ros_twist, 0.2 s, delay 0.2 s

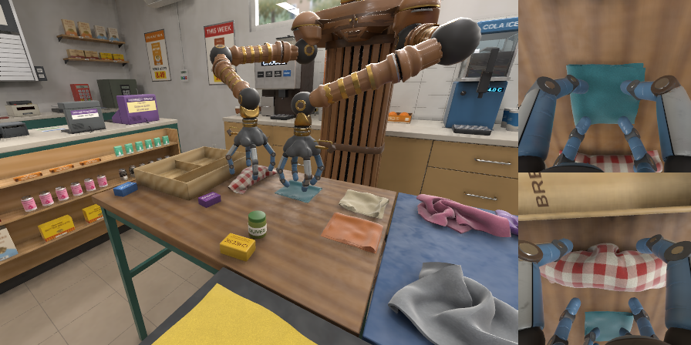R 632 -218 56, 0 0 -100, -71 71 0, 141, tips 0 -81 179, 80 0 179, 0 80 179, -80 0 179. L 620 -2 41, 0 0 -100, 73 68 0, 80, tips 0 49 179, 49 0 179, 0 -50 179, -49 0 179. Base. Camera 1377 333 391, -77 -53 -36, -56 83 -2

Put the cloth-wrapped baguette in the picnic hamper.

right_twist: {linear: {x: 0.000, y: -0.002, z: -0.042}, angular: {x: 0.00, y: 0.00, z: 0.00}}
right_gripper: {position: 0.142}
right_thumb: {thumb_x: 0.000, thumb_y: 0.000, thumb_z: 0.000}
right_index: {index_x: 0.000, index_y: 0.000, index_z: 0.000}
right_middle: {middle_x: 0.000, middle_y: 0.000, middle_z: 0.000}
right_ring: {ring_x: 0.000, ring_y: 0.000, ring_z: 0.000}
left_twist: {linear: {x: 0.000, y: 0.002, z: -0.031}, angular: {x: 0.00, y: 0.00, z: 0.00}}
left_gripper: {position: 0.080}
left_thumb: {thumb_x: 0.000, thumb_y: 0.000, thumb_z: 0.000}
left_index: {index_x: 0.000, index_y: 0.000, index_z: 0.000}
left_middle: {middle_x: 0.000, middle_y: 0.000, middle_z: 0.000}
left_ring: {ring_x: 0.000, ring_y: 0.000, ring_z: 0.000}
cmd_vel: {linear: {x: 0.000, y: 0.000}, angular: {z: 0.00}}
